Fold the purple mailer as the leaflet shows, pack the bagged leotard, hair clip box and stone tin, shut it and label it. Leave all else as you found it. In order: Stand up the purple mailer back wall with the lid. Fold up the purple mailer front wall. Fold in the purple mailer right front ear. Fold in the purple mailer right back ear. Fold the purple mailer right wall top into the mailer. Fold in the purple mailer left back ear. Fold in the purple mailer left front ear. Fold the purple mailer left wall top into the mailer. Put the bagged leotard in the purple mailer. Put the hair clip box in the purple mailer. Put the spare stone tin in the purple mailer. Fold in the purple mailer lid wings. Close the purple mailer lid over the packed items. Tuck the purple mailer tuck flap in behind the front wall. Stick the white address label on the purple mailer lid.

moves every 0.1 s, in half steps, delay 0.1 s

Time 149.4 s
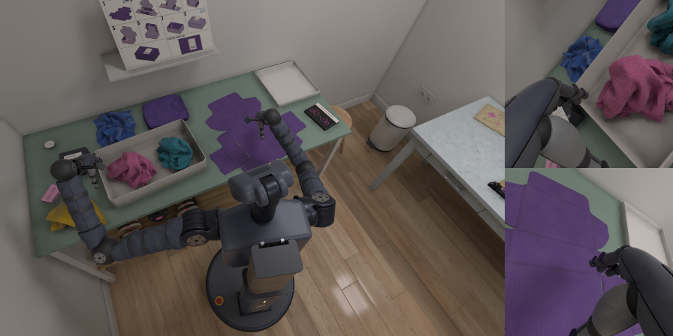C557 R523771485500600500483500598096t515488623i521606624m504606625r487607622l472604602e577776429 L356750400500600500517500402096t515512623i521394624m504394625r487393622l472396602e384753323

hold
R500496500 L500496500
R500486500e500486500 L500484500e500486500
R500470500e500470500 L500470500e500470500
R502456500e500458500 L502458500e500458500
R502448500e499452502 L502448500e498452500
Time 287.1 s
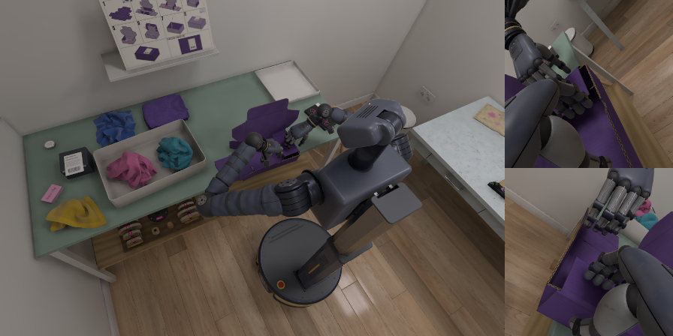C557 R568780466486598489411483458053t515513624i521581625m503581625r488582621l473583609e671749468 L537772438496599511409500458066t515495625i521413626m504415625r488414621l472413609e471742363

L530504460t500496500i500504500m500504500r500504500l500504500
Rm501499500 L529516464t500496500i500504500m500505500r500505500l500504500
L529534473t499497500i500504500m500504500l500504500
L526544479t499496500i500505500m500505500r500504500l500504500
L525544482t500495500i500505500m500504500r500504500l500504500
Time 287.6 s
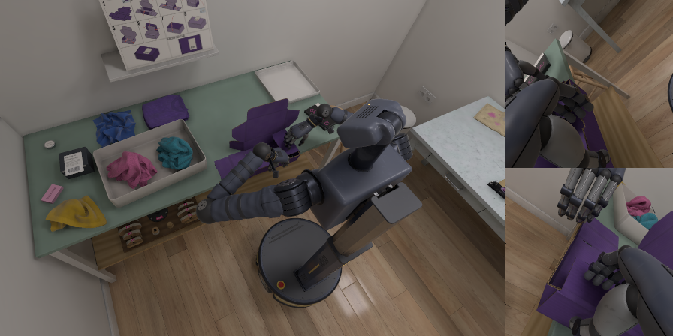C557 R568780466486598489411483459053t515513624i521581625m504581625r488582621l473583609e671749468 L545778428495599512409500458051t515487625i521420626m504422625r488422621l472420609e472746358

L521538483i500505500m500505500r500505500l500504500
L516532488t500496500i500506500m500504500r500504500l500504500
L512528491t500496500i500506500m500504500r500505500l500505500
L510528491t500495500i500505500m500504500r500504500l500504500
L506522499t500495500i500504500m500504500r500504500l500504500
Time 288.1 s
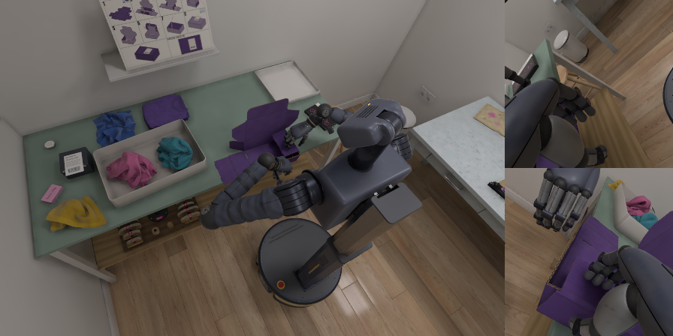C557 R568780466486598489411483459053t515513624i521581625m504581625r488582621l473583609e671749468 L549787425495599512409500458036t515481625i521429626m504429625r488429621l472427609e475750354

Rm500499501 L501510512t500495500i500503500m500503500r500503500l500503500
L495502524t500494500i500503500m500503500r500503500l500503500
L492500527t500496499i500503499m500501500r500504500l500503500
L492500527t501488497i500508498m500504499
L492500527t500496499i500502500m500501500
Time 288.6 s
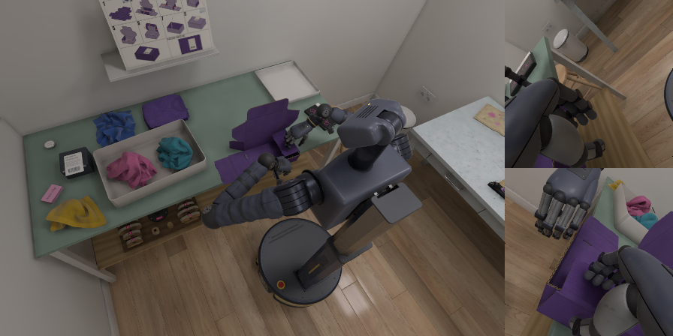C557 R568780466486598489411483459053t515513624i521581625m504581626r488582621l473583609e671749468 L549788429495599512409500458025t515473624i521434625m504433625r488434621l472432609e476751358

L494500520t501489497i500505499m500503499
L498500509t501482494i500509497m500505498
Li500510497
L500500500t500492498i500504499
Rt500501500i500499500m500499499r500499500 Lt499516506i500491503m500496502
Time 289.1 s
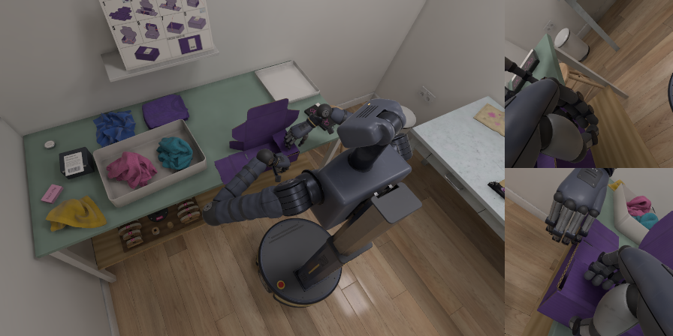C557 R568780466486598488411483459052t515513624i521581625m504580626r488582621l473583609e671749468 L548788432495599512409500458000t516454619i521444623m504439623r488435621l473433609e476751360

R500508500r500498500l500499500
R498520500500502500500m500498499r500499500l499500500
R498524499t500504500i500498500m500499500r500496500l500496500
R498518499501500498500t501514499i500493500m500497500r500498500l500498500
R495516497510500491500t500507499i500497500m500499500r500495500l500495500
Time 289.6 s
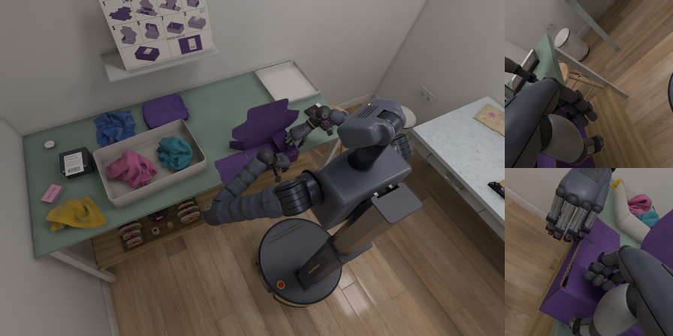C557 R567783465486598488410483459048t515516624i521579625m504579625r488579621l472580609e670751467 L548788432495599512409500458020t515470625i521435625m504435625r488435621l473433609e476751360

R490518492521502485500
R489522490529502483500t499493501i500502501m500499501r500501500l500501500
R492524492533500482500r500502500l500502500
R492526494532498480500
R495526495530498481500t500501500r500499500
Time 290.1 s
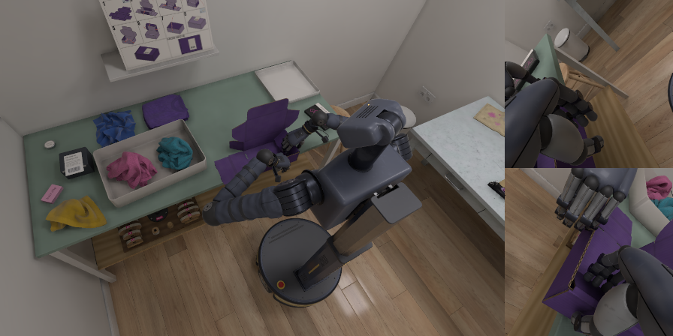C557 R566789464500599511409505458046t515517624i521578626m504578625r488577621l472579609e663752470 L548788432495599512409500458020t515470625i521435625m504435625r488435621l473432609e476751360

R497522497525498484500t501506499i500496499m500499499r500495500l500495500
R502514500518500488500t501509499i500495499m500498499
R504512501512500489500i500495499r500496500l500496500 Ll500501500
R504510501510498489500t500507499i500495499m500498500l500498500
R504508501508498492500t500507499i500495500m500498500r500498500l500498500
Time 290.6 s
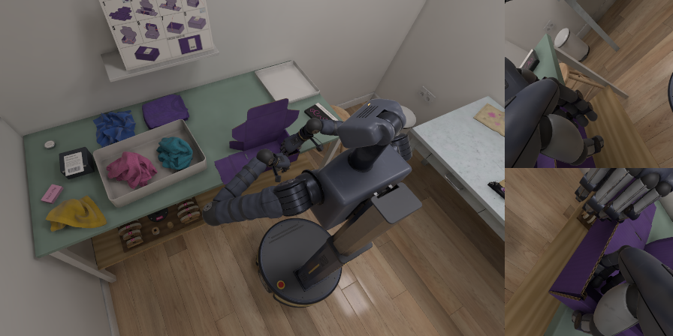C557 R566793465513595529412525460037t515522624i521575625m504576625r488572621l472574609e657753471 L548788432495599512409500458020t515471625i521435625m504435625r488435621l473433609e476751360

R504506501t500508499i500495500m500497500l500498500
R504504501t500508499i500494500m500497500r500498500l500498500
R505502503t501509498i500493499m500497500r500497500l500497500 Ll500499500
R505502503t501510498i500492499m500496500r500497500l500497500
R503502503501500498500t501510498i500492499m500496500r500497500l500497500
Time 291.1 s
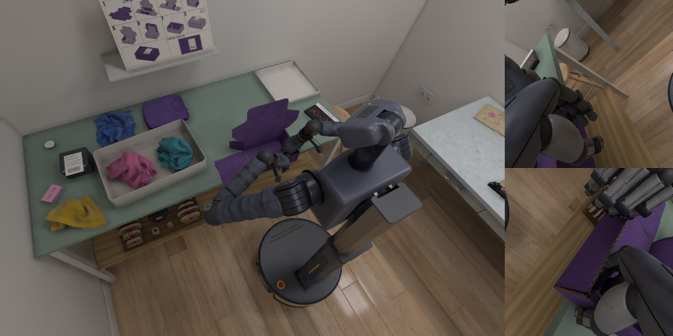C557 R568794465515594532413528460027t515529623i521570625m504571625r488569621l472571609e658752471 L548788432495599512409500458021t515471625i521435625m504435625r488435621l473433609e476751360

R504502501t501510498i499491498m500496500
R504504501t501512497i499489497m500496499r500497500l500497500
R505504503t502514496i499488497m500496499
Rt502515496i500488497m500496499
Rt502515496i500488497m500495499
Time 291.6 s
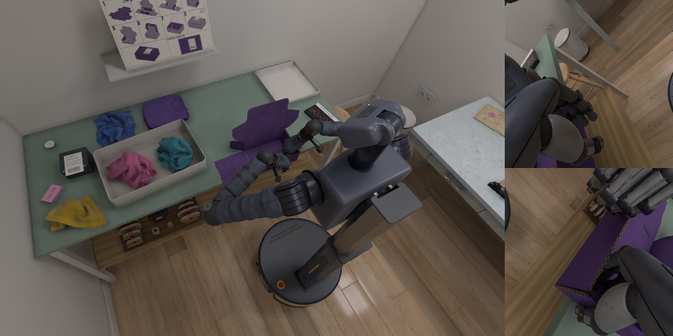C557 R568794466516593532413529460021t515532623i521568625m504568625r488565621l472567609e658752471 L548788432495599512409500458021t515471625i521435625m504435625r488435621l473432609e476751360

Rt502515496i500487497r500499500l500499500
R500502500t502516495i500487497m500495499r500498500l500498500
Rt502517494i499487496m500495498l500498500
Rt502518494i499486496m500494498r500498500l500498500
Rt503517494i499486496r500498500l500498500 Ll499501500
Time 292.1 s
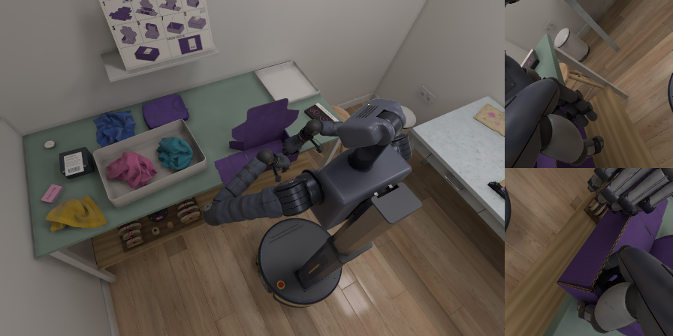C557 R569795466517593532413529461009t515539621i521563624m504562623r488562621l472564609e658752471 L548788432495599512409500458021t515471625i521435625m504435625r488435621l473432609e476751360

Ri500487496m500495499
Rt503516494i500486496m500495499r500498500l500498500
Rt502517493i500486495m500494498r500498500l500498500
Rt503519492i499485495r500498500l500498500
Rt503521491i499484494m501493498r500498500l500498500 Lt500498500i500501500l500501500
L499494494t500496499i500502500r500502500l500502500
Ri499484494r500498500l500498500 L500484482500502500500t500491498i500505499m500502500r500505500l500504500
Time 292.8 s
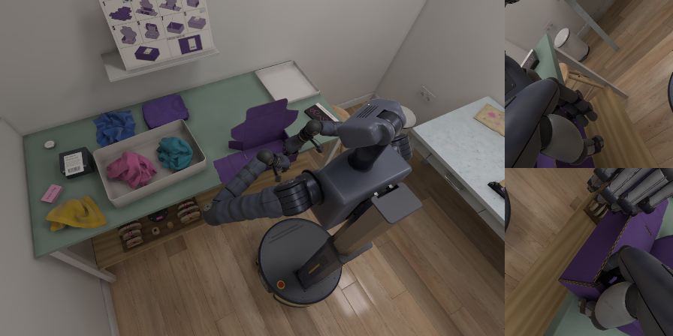C557 R568794466516593532413529460005t515540622i521561625m504560624r488559622l472560609e658752471 L548788432495599512409500458018t515469625i521436626m504435625r488436621l472434609e476751359

Rt501510496i499492497m500497498r500499500l500499500 L499462494t501484495i500508498m500504499l500504500
Rt499500500i500501500m499500500r500501500l500501500 L495436524498502499500t502476490i499513495m500507497r500504500l500504500
Rt500500499m499501500l500502500 L490430552t499503502i500502501m500504501r500503500l500503500
Rt500501500 L483444568496500499500t499509504r500503500l500503500
Ri500499500 L477464577496500499500i501501501m500502501
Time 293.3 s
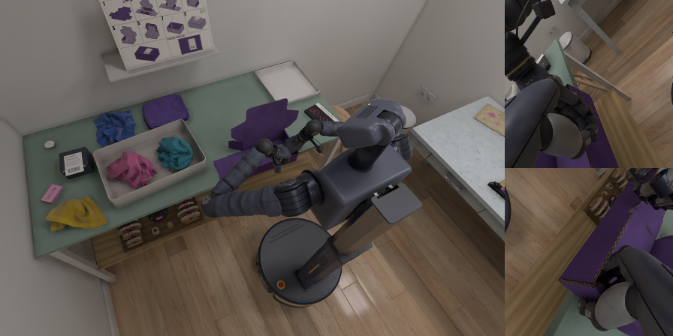C557 R569795466516593532413529460009t515538622i521562625m504561624r488560622l472561609e658752471 L545773440496599510409500459003t515460623i521443625m504441625r488442621l473440609e474747370

L469482587495500497500t501500500m500501499r500504500l500503500
Rt500502499 L462494593495500497500t501490497i500505498m500503499r500504500l500505500
Ri500498499m501499499 L463498595496500499500t500498501i500504501m500504501r500505500l500505500
L484498588t499500502i500502501m500504501r500504500l500504500
Rt500503499 L514500577498500500500t500500501i500504500m500505500
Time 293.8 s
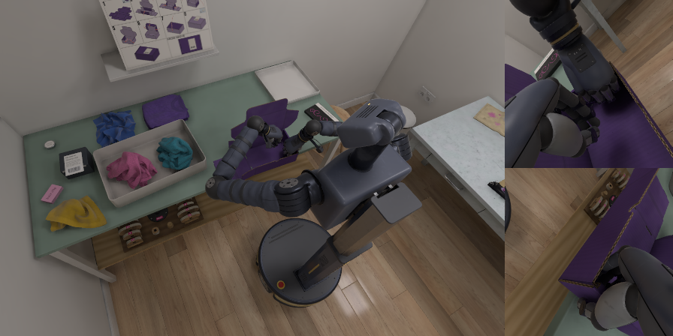C557 R568795466517593532413529460008t515538622i521562624m504561623r488560622l472561609e658752471 L538771466498600505409500460000t515459625i521447626m504446626r488449622l473446609e479744388

Ri500498500m500499500 L550504562t500498499i499504499m500502499
Rt500498501i499501501m500502502 L575508550t501486495i499510497m500504498
Rt501502500i499498500m500501501 L584516544t503476489i498515494m500506497
Rt501504499 L583528540t502485494i499510496m500503498
Rt500502499i500498499 L560530529t502496499i500505498m500501500
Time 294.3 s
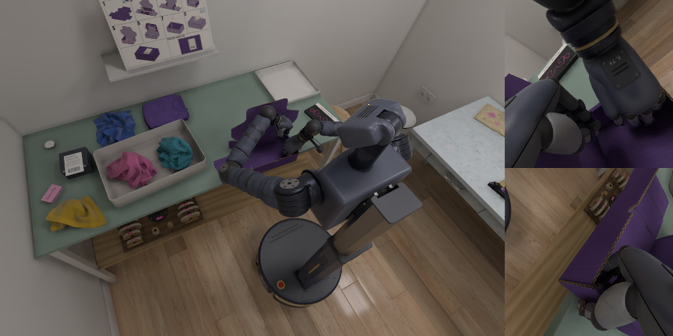C557 R569795466517593532413529460009t515538623i521562625m504562625r488560622l472561609e658752471 L556775478497600505408500460000t513455623i520448626m504449624r488449622l473447609e493745405

Rt500501500r500498500l500499500 L527524512t502500500i502503499m500499501
Rt500499501i500499500 L504516501
L497516497t501499499
L497520497
Rt500499500l500499500 L495526495
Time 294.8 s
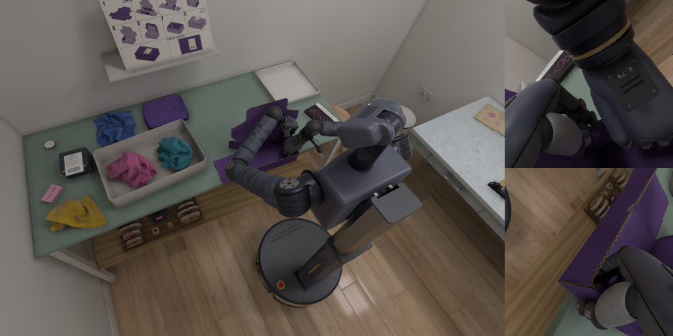C557 R569795466517593532413529460010t515537624i521562625m504562624r488558622l472560609e658752471 L560777480498600506409501460000t514459624i522450625m504448625r488449622l473447609e496747406

Rm500500501 L493530496498500500500
L490534494t501497499
Rt500495501i501500500r500505499l500505500 L490538492i500499500
Rr500506499 L488542493
Rr500504500 L488544493
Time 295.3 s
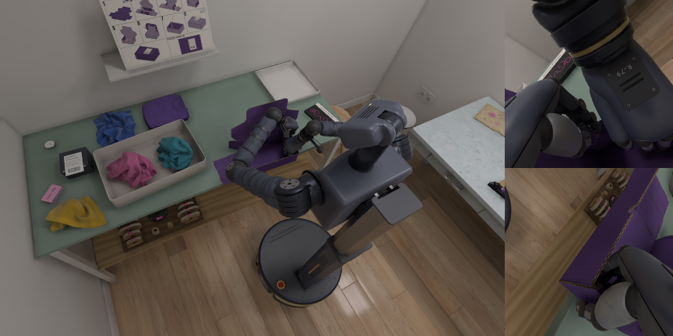C557 R569795465516593532413529461015t515533624i521563625m504562625r488562621l472563609e658752471 L560778480500600507409503459000t513460624i521452624m504449625r488449622l473447609e495748405

Rt500499500 Lt501497499
Rr500499500 L486544493
Ri499499500r500499500 Li501498501
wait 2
L488542493
L490522494
L493502496
L497482497t501498499
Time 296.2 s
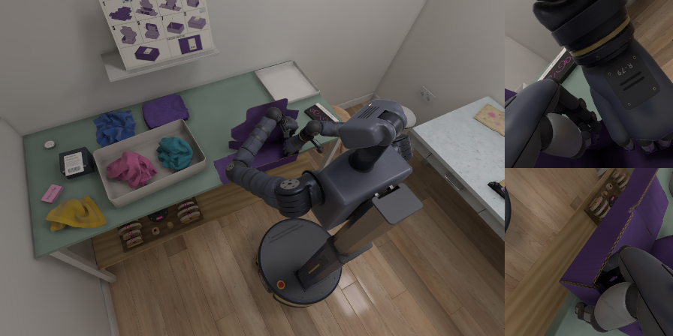C557 R569795466516593532413529460015t515532624i521562626m504562626r488563621l472564609e658752471 L560778480499600506409502459000t513459623i522450625m504448625r488449622l473447609e495747406

L492466494
L460464479t501500500i500499500m500499500r500498500l500499500
L423476463t501505501i500495501m500496500r500495500l500495500
L405484455t500508501i501490501m500493500r500492500l500494500
L405486453498498499500t500507501i499493500m500495500l500494500
